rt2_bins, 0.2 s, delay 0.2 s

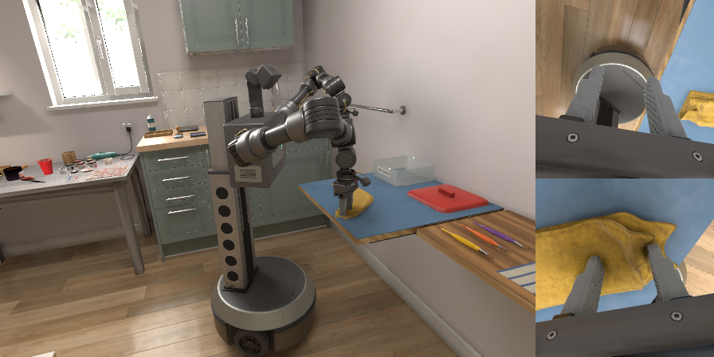R 439 -227 15, 1 0 -100, -40 -92 -1, 45. L 410 300 162, 0 0 -100, 51 -86 0, 42. Base. Camera 463 -1333 531, -26 91 -32, 96 25 -7

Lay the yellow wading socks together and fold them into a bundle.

0 130 132 128 128 128 128 194 128 128 128 128 128 128 159 128 128 128
